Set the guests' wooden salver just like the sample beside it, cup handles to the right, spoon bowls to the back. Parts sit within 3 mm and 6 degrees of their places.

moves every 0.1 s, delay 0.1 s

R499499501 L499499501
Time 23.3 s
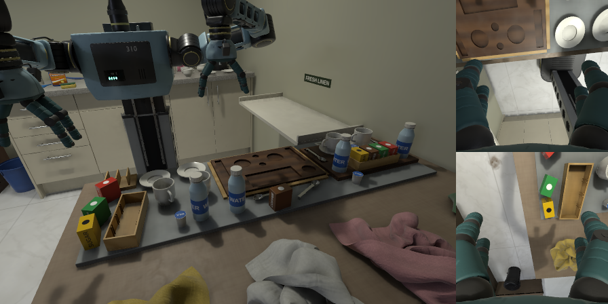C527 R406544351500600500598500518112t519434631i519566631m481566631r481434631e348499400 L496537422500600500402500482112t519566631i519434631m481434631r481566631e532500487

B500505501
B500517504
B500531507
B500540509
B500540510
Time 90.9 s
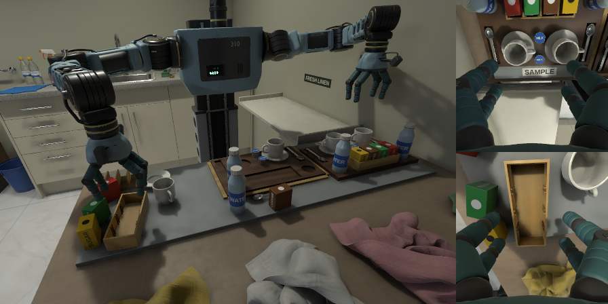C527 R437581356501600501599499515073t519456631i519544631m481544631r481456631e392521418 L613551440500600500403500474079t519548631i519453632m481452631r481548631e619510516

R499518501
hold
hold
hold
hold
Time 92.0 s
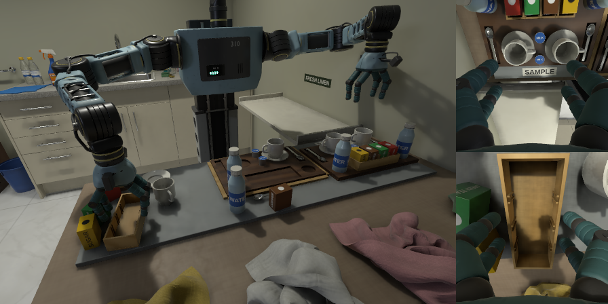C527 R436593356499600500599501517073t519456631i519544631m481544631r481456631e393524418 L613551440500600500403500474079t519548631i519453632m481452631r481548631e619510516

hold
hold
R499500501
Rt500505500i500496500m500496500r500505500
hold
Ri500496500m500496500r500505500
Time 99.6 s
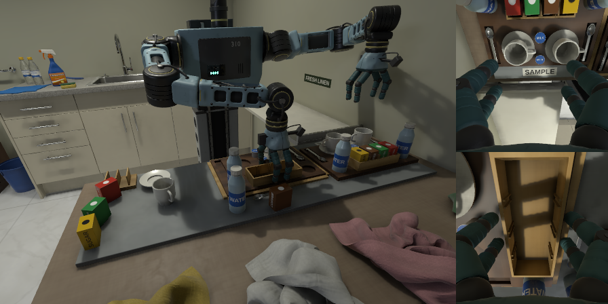C527 R532593399499600501530501405077t519454631i519546631m481546631r481454631e457529404 L614551440500600500403500474079t519548631i519453632m481452631r481548631e619510516

R497455501500497500500
R491441501500493500500t500513500i500488500m500488500r500512500e491473494
R482432501500488500500e483469493
R468438502500485500500t500512500i500488500m500488500r500512500e470472493
R451454502500482500500t500512500i500488500m500488500r500512500e457479494
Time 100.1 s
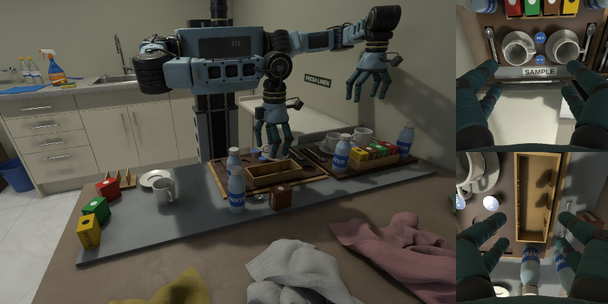C527 R527569399500600500541500409054t519466631i519536631m481536631r481464631e450518401 L614551440500600500403500474079t519548631i519453632m481452631r481548631e619510516

R436473502501480500500t500512500i500488500m500488500r500512500
R424488501501477501500t500512500i500488500m500488500r500512500
R418496502501475501500t500512500i500488500m500487500r500513500
R415499502501474501500t500501499i500497499m500497499r500503499
R414500503501472501500t500506498i500491497m500491497r500509497
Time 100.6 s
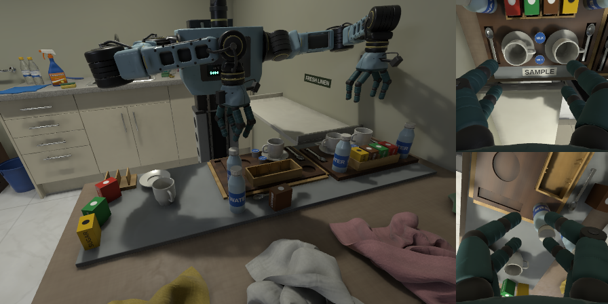C527 R497562398501600500569499428023t519482631i519520631m481520631r481480631e420516403 L613551440500600500403500474079t519548631i519453632m481452631r481548631e619510516

R414500503500471501500t500501500i500497500m500497500r500503500
R414501503500471501500t500506499i500492498m500492498r500508498e429496547
R415501503500471502500t500508498i500488496m500487496r500513496e433494555
R415500502501471502500t500499500i500500501m500500501r500500501e440492561
R415500502501471501500t500502500i500495499m500495499r500505499
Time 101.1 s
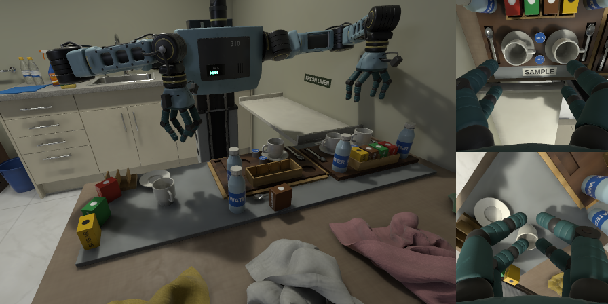C527 R460562397501600499593499464006t519488629i519510628m481510628r481491628e388515422 L613551440500600500403500474079t519548631i519453632m481452631r481548631e619510516

R415501503501471501500t500496502i500506503m500506503r500494503
R415501503500472501500t500502500i500498500m500497500r500503500
R416501503500474501500t500499501i500504502m500504502r500496502
R417503503500476502500t500499501i500502501
R425513503500478502500e490495551
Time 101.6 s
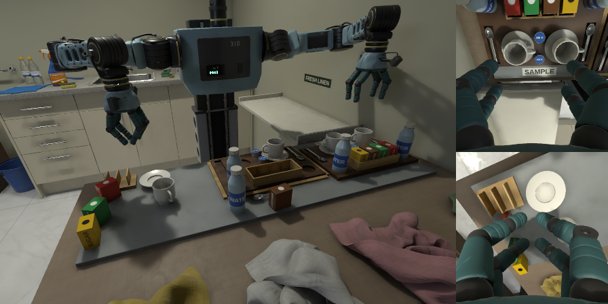C527 R424563396501600500600499504012t519486631i519513631m481513631r481487631e372511452 L613551440500600500403500474079t519548631i519453632m481452631r481548631e619510515

R437529502500481501500e495498538
R454543502500484501500
R470551502500487501500
R484548502500490501500
R493538501
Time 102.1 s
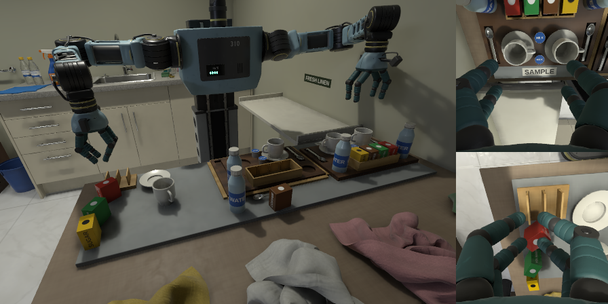C527 R406579396501600501596499527013t519485631i519514631m481514631r481486631e370510462 L613551440500600500403500474079t519548631i519453632m481452631r481548631e619510515

R497524501499497501500
R499512501
hold
hold
hold
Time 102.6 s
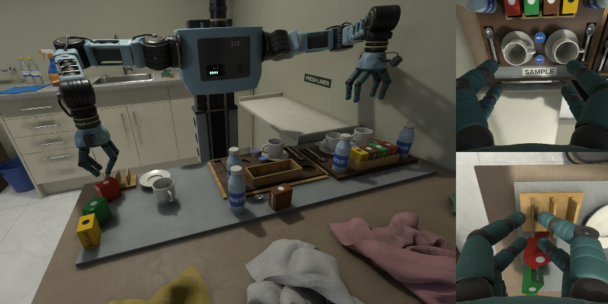C527 R405586396500600500596500529013t519485631i519514631m481514631r481486631e370510461 L613551440500600500403500474079t519548631i519453632m481452631r481548631e619510515

R499505501
R498510500
R498514500
R498515501
R499513501
R500510501t500504500i500496500m500496500r500504500
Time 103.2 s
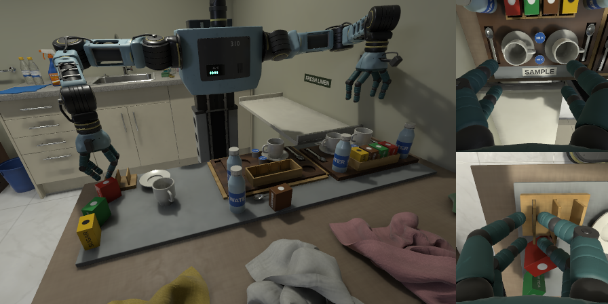C527 R404591396500600500596500529013t519485631i519514631m481514631r481486631e370510459 L613551440500600500403500474079t519548631i519453632m481452631r481548631e619510515

Rt500504499i500496499m500495498r500505498
R501502501t500504500i500497500m500497500r500503500
R502501502t500504498i500495498m500495498r500505498
R502500502t500504501i500497501m500497501r500503501
Rt500504501i500497501m500497501r500504501
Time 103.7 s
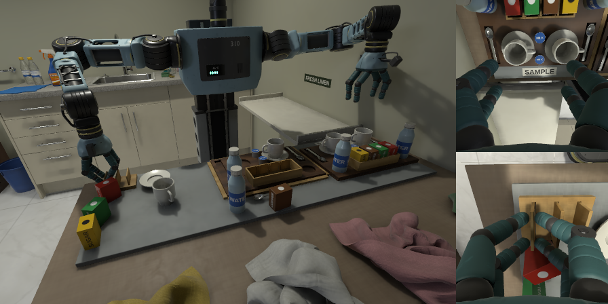C527 R405593396500600500596500529003t519491630i519510630m481510630r481491630e370510458 L613551440500600500403500474079t519548631i519453632m481452631r481548631e619510515

Rt500499500i500500501m500499500r500501500
Rt500503497i500493496m500493496r500506496
Rt500507495i500487493m500487493r500512493
Rt500509495i500486492m500486492r500514492
Ri500488494m500487494
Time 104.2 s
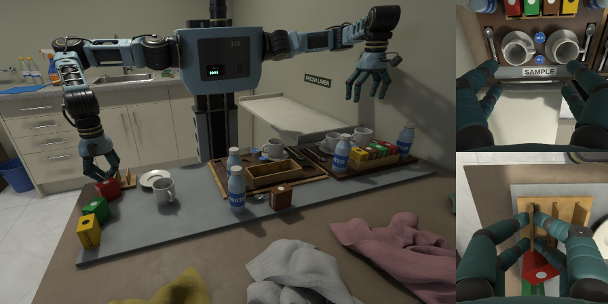C527 R405593396500600500596500529000t519492630i519507630m481508630r481492630e370510458 L613551440500600500403500474079t519548631i519453632m481452631r481548631e619510515

R500497501t500507497m500488494r500513494
R500494501
R500489501
R500486501
R500485501
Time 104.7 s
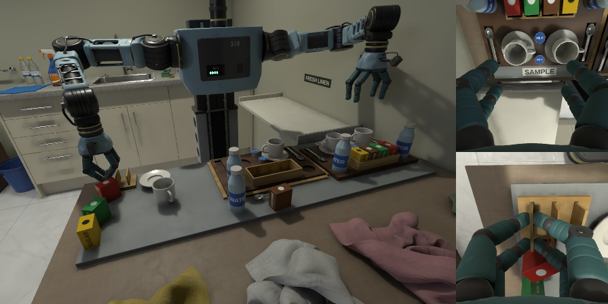C527 R405591396500600500596500529000t519492630i519507630m481508630r481492630e370510459 L613551440501600500403500474079t519548631i519453632m481452631r481548631e619510515

R500486501
hold
R500495500
hold
hold
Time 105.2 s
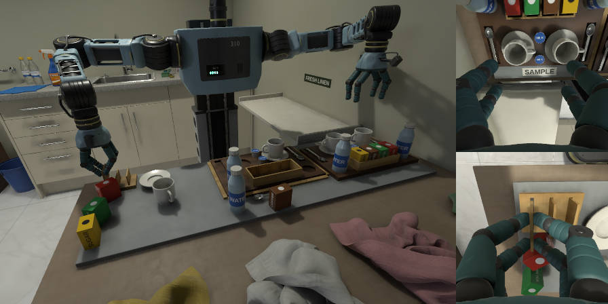C527 R405586396500600500596500529000t519492630i519507630m481508630r481492630e370509460 L613551440500600500403500474079t519548631i519453632m481452631r481548631e619510515

hold
R500489501
R500476501e499502507
R501457501
R504444501
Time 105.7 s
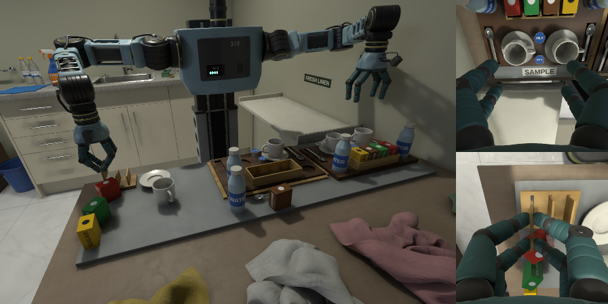C527 R405579396500600500596500529000t519492630i519507630m481508630r481492630e370510462 L613551440501600500403500474079t519548631i519453632m481452631r481548631e619510515

R513436501
R524436500
R540450499
R555467498
R568483498
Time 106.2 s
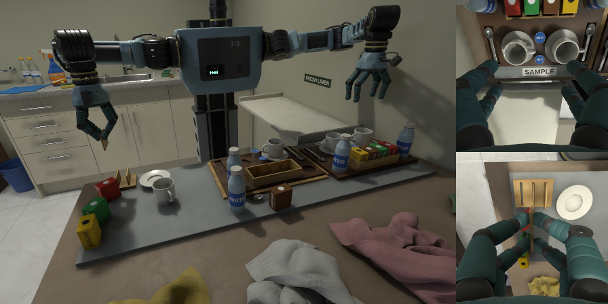C527 R417556396500600499596501529000t519492630i519507630m481508630r481492630e371510456 L613551440501600500403500474079t519548631i519453632m481452631r481548631e619510515

R576493498500500500500
R580498499
R581500499e532507430
R581500499e542505431 Le500499500
R581500498e550503433
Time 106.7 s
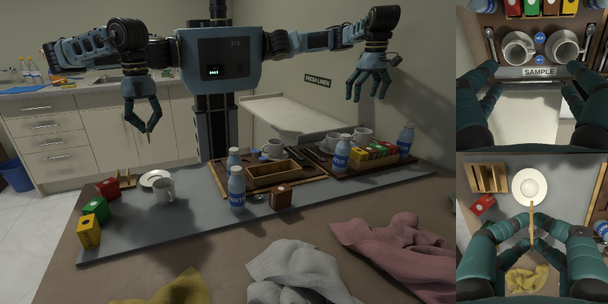C527 R451554396499600500596501529000t519492630i519507630m481508630r481492630e383513428 L613551440501600500403501474079t519548631i519453632m481452631r481548631e619509515

R581500498499500499500e559502438
R582500498e563502445
R582500499e570500452
R581500499e573499460
R581500499e575499468
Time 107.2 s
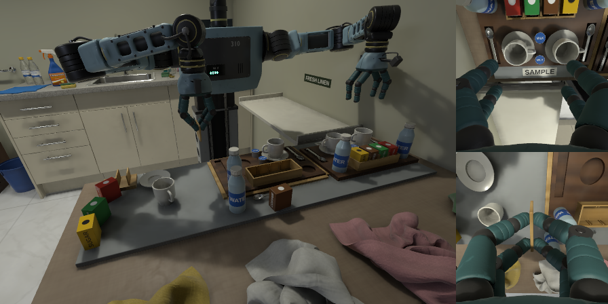C527 R486554396498600499596502529000t519492630i519507630m481508630r481492630e412513405 L613551440501600500403501474079t519548631i519453632m481452631r481548631e619510516

R580501498e576499477
R575507498e571501485
R567517499e563504493
R553535500e549512498
R539550500498500499500
